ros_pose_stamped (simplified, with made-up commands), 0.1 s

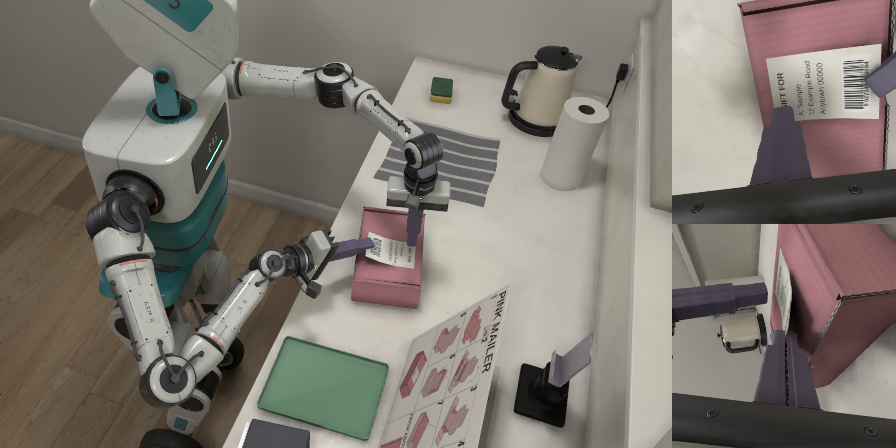R 490 -1 95, 69 67 -27, -34 -3 -94, 0. L 588 35 103, 3 1 -100, -100 -8 -3, 0. Base. Camera 586 -985 1179, -12 68 -72, 98 21 4
right_pose: {position: {x: 0.4902, y: -0.0013, z: 0.0952}, orientation: {x: -0.696, y: 0.390, z: -0.172, w: 0.578}}
right_gripper: {position: 0.0002}
left_pose: {position: {x: 0.5885, y: 0.0346, z: 0.1028}, orientation: {x: -0.735, y: 0.678, z: -0.010, w: 0.014}}
left_gripper: {position: 0.0000}
base: {forward: 0.0000, left: 0.0000, turn_left: 0.000}

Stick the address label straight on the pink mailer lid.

right_pose: {position: {x: 0.4905, y: -0.0010, z: 0.0954}, orientation: {x: -0.695, y: 0.390, z: -0.173, w: 0.578}}
right_gripper: {position: 0.0000}
left_pose: {position: {x: 0.5885, y: 0.0346, z: 0.0848}, orientation: {x: -0.735, y: 0.678, z: -0.011, w: 0.014}}
left_gripper: {position: 0.0006}
